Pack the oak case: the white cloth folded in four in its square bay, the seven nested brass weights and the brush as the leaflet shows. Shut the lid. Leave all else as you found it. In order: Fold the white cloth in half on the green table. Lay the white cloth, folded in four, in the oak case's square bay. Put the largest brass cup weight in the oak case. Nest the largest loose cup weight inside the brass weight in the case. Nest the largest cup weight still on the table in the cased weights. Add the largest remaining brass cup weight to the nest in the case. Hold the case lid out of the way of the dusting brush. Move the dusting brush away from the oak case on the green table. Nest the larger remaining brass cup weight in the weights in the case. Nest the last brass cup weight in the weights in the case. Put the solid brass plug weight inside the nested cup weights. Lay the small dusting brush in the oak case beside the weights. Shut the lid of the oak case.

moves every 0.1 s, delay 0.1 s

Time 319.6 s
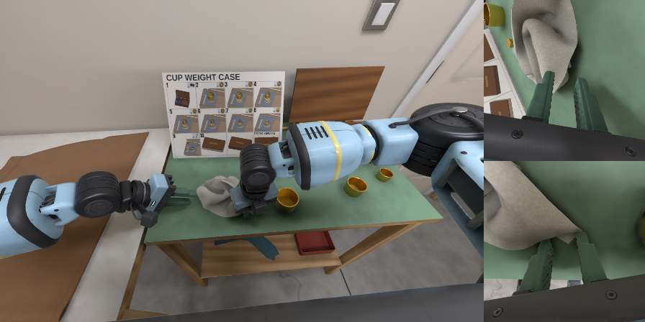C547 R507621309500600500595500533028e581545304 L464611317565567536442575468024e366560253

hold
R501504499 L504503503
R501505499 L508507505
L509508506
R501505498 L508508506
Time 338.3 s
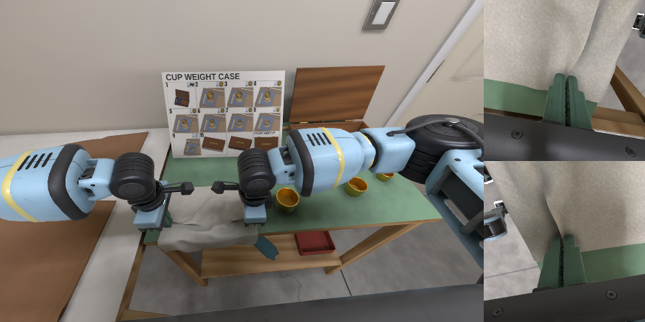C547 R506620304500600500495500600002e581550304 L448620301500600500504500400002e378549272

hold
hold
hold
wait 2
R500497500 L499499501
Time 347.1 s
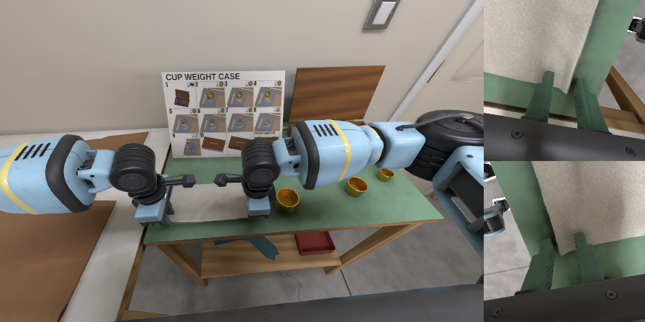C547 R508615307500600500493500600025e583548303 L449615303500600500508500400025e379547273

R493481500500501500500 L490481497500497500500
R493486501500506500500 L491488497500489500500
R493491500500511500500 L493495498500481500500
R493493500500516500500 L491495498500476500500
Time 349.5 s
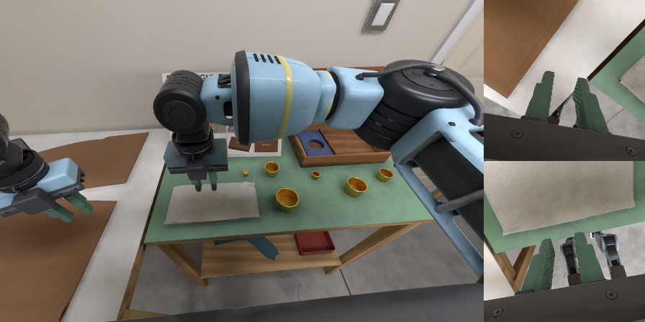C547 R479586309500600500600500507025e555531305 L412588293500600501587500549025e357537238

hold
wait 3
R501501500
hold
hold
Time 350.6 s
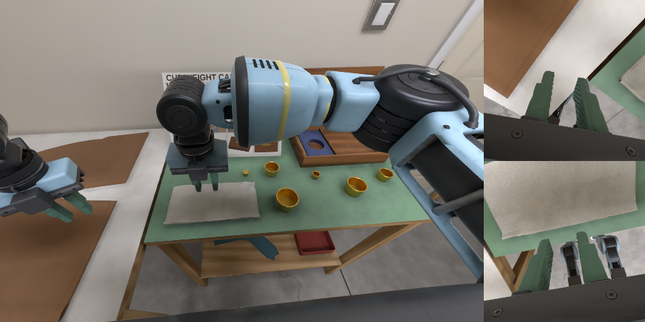C547 R478590311500600500600500507036e555532305 L412588293500600501588500548025e357537238

R494545521
R495544518500498501500
R496539514501498501500e492519500
R498534508501498500500
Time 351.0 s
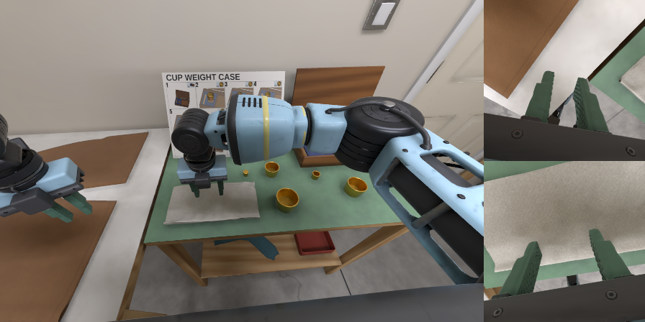C547 R476608318500600500599500511056e552543305 L412588293500600501588500548025e357537238

R499529503
R499521501
R500515500
R500507500
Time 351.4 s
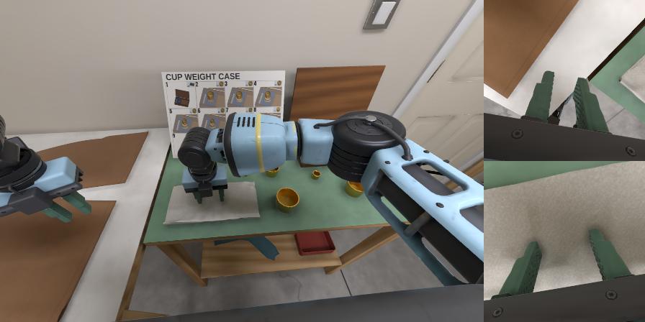C547 R476619320500600500599500512056e550549305 L412588293500600501588500548025e357537238

hold
hold
hold
R500501500
R500502500
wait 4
R500502500500500500492
hold
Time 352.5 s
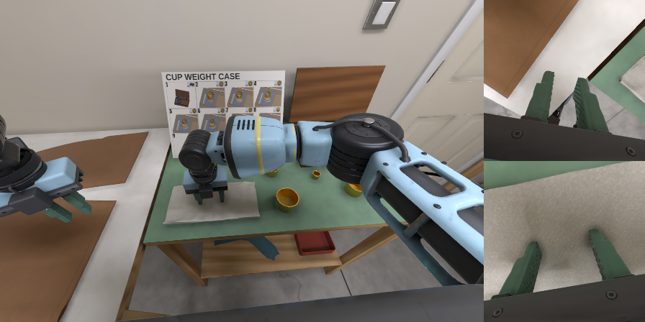C547 R476620320500600500599500512056e550550305 L412588293500600501588500548025e357537238

hold
R500502500500500500492
hold
R500502500500500500492
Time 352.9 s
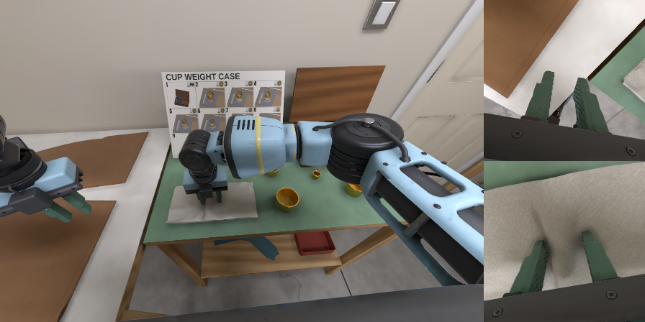C547 R476620320500600500599500512041e550550305 L412588293500600501588500548025e357537238

hold
R501502500500500500492
hold
R500502500500501500492
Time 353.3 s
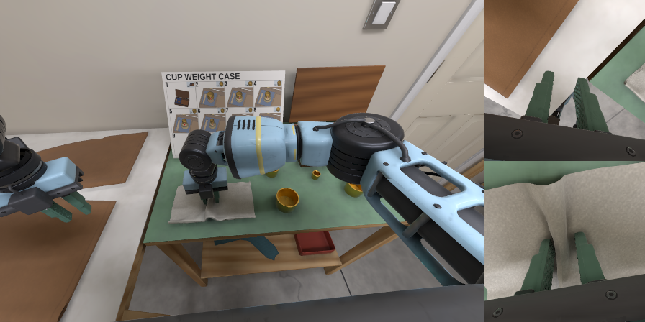C547 R476620320500600500599500512025e550550305 L412588293500600501588500548025e357537238

hold
R500502500500500500492
hold
R500502500500500500496
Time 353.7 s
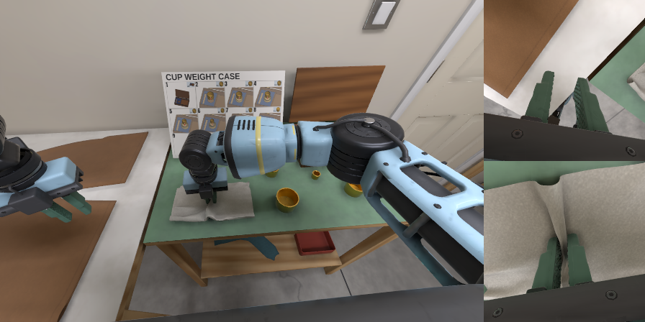C547 R476620320500600501599500512010e550550305 L412588293500600501588500548025e357537238

hold
R500502500500500500497
hold
hold
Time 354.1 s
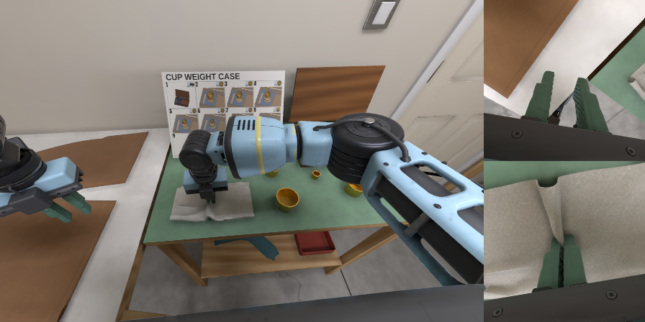C547 R476620320500600501599500512002e550550305 L412588293500600501588500548025e357537238

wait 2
R500495500
R500490501
R500481501
R500475500
R500471498
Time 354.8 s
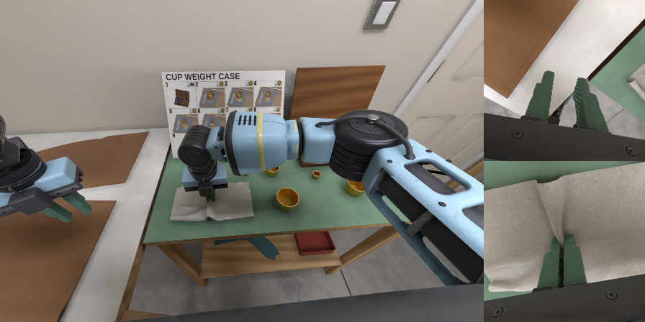C547 R476616320500600501599500512002e550548305 L412588293500600501588500548025e357537238

R500470497
R500466496499501500500e502480500
R500463493499502500500e500477500
R500460492e501477499
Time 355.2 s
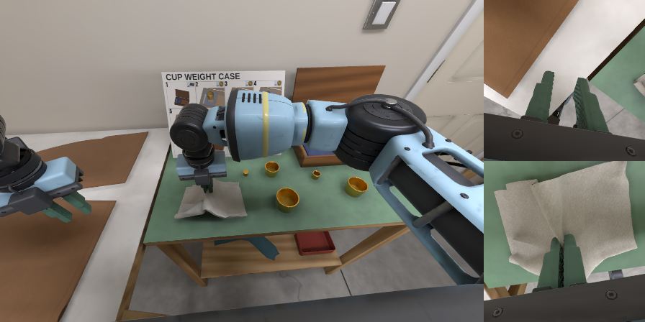C547 R476602319500600500599500511002e551541305 L412588293500600501588500548025e357537238

R501459491500502499500e501478498
R501457492e500476497
R501461492499502500500
R500466494
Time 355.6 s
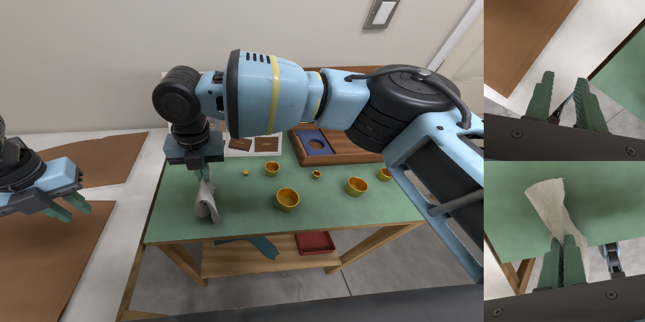C547 R476584315500600500600500508002e552531305 L412588293500600501588500548025e357537238

R500475495
R500487497
R500496499
hold
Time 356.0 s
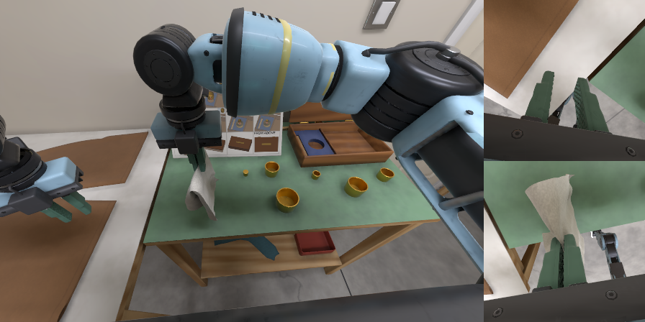C547 R476573313500600500600501507002e552525304 L412588293500600501588500548025e357537238

hold
hold
hold
hold
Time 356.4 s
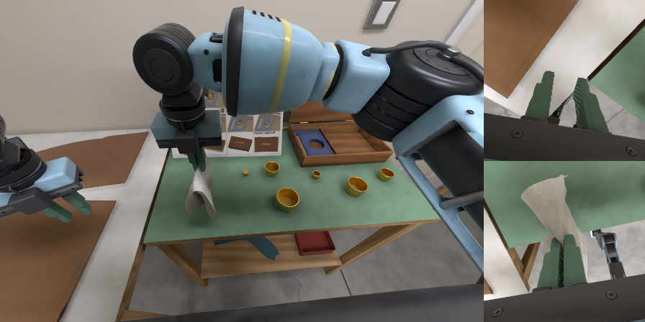C547 R476573313500600500600500507002e552525304 L412588293500600501588500548025e357537238

hold
hold
hold
hold
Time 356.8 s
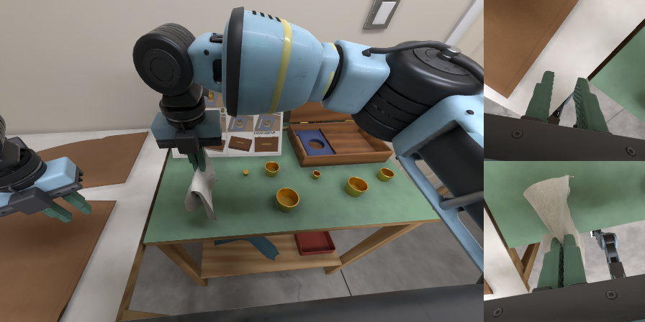C547 R476573313500600500600500507002e552526304 L412588293500600501588500548025e357537238

hold
hold
hold
hold
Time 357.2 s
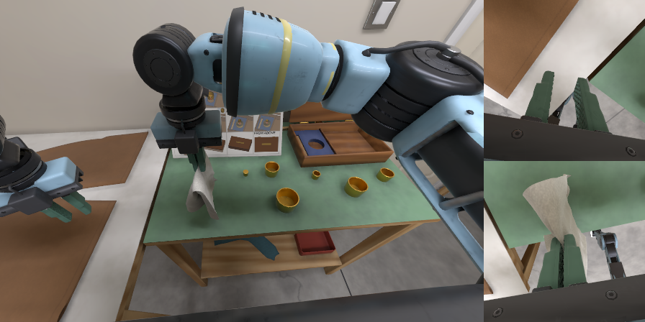C547 R476573313500600500600500507002e552526304 L412588293500600501588500548025e357537238

hold
hold
hold
hold
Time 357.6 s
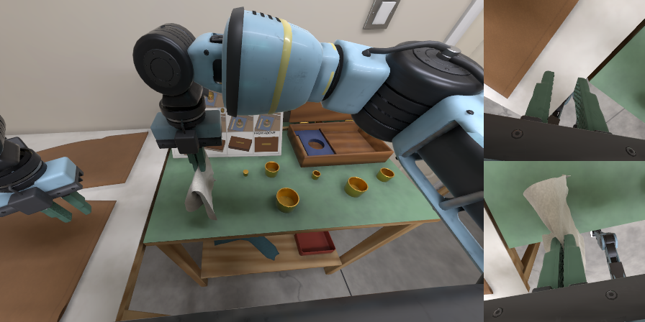C547 R476573313500600500600500507002e552526304 L412588293500600501588500548025e357537238

hold
hold
hold
hold
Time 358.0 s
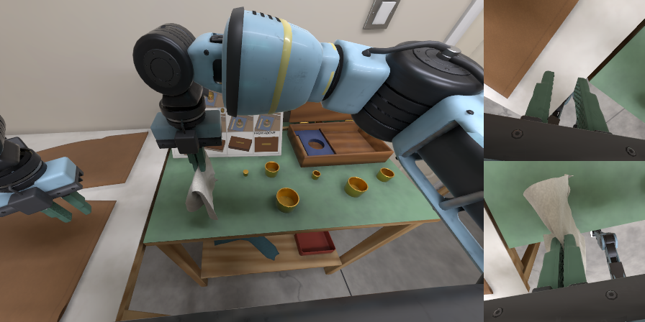C547 R476573313500600500600500507002e552526304 L412588293500600501588500548025e357537238

hold
hold
hold
hold
B501497501
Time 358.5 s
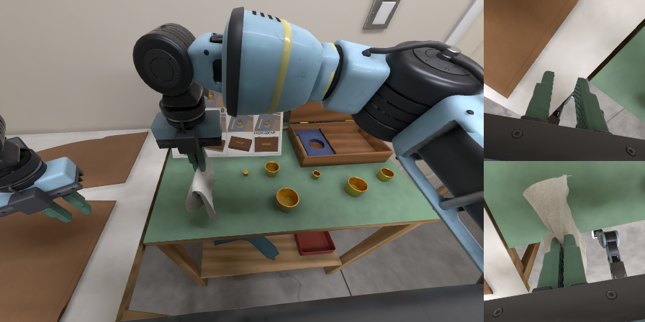C547 R476573313500600500600500507002e552526304 L412588293500600501588500548025e357537238

B503493501
B504488502
B505485502
B507481503
